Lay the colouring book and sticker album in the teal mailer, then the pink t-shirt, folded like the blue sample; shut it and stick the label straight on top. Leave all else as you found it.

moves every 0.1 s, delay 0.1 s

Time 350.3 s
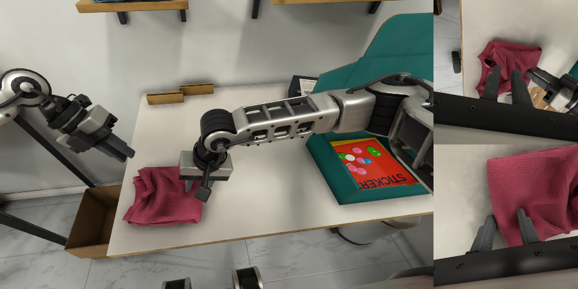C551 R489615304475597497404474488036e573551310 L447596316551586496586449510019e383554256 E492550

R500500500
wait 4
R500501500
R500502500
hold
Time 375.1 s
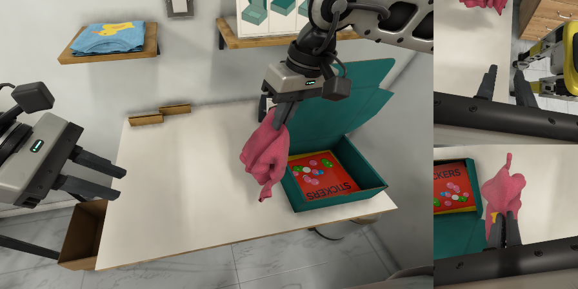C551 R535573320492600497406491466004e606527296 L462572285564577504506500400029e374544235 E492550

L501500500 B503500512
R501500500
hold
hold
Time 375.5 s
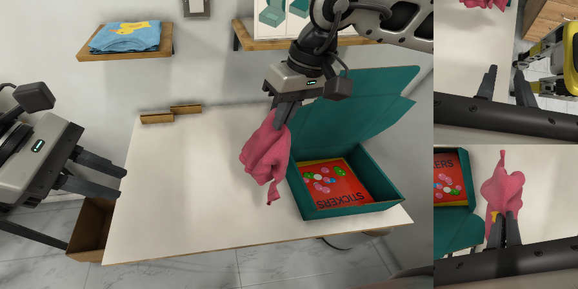C551 R535573320492600497406491466004e606527295 L462572285564577504506500400029e374544236 E492550

hold
hold
hold
hold
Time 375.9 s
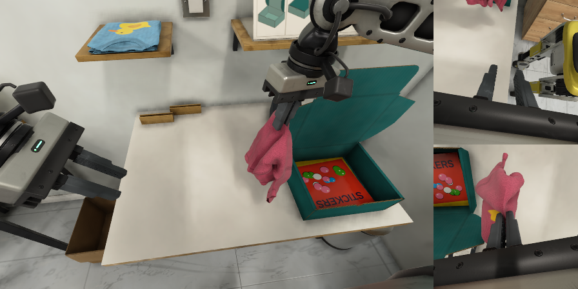C551 R535573320492600497406491466004e606527295 L462572285564577504506500400029e374544236 E492550

hold
hold
hold
hold
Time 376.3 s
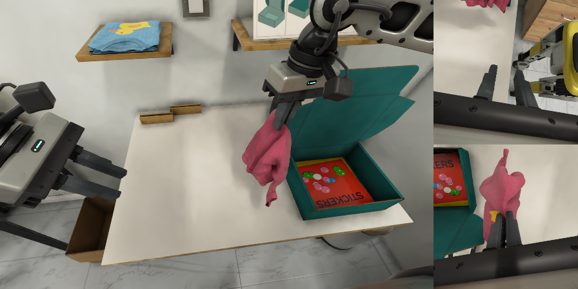C551 R535573320492600497406491466004e606527295 L462572285564577504506500400029e374544236 E492550

hold
hold
hold
hold
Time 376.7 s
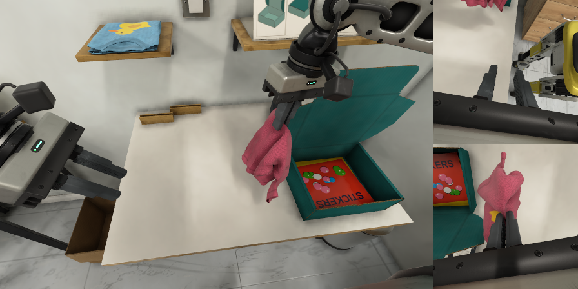C551 R535573320492600497406491466004e606527295 L462572285564577504506500400029e374544236 E492550

hold
hold
hold
hold
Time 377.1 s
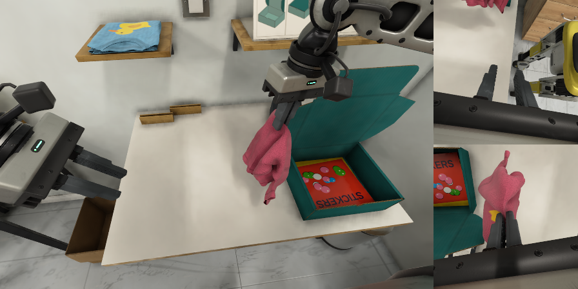C551 R535573320492600497406491466004e606527295 L462572285564577504506500400029e374544236 E492550

hold
hold
hold
hold
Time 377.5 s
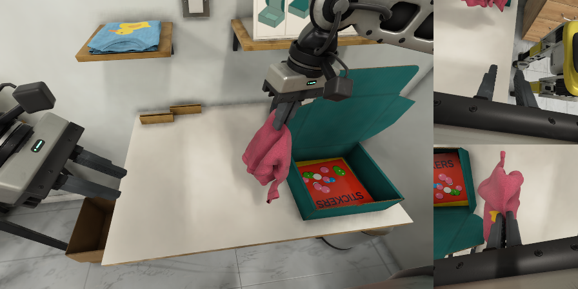C551 R535573320492600497406491466004e606527295 L462572285564577504506500400029e374544236 E492550

hold
hold
hold
hold
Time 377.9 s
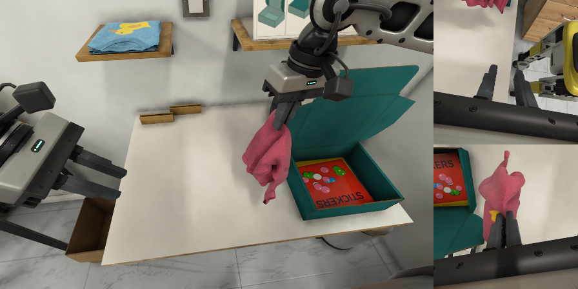C551 R535573320492600497406491466004e606527295 L462572285564577504506500400029e374544236 E492550

hold
hold
hold
hold
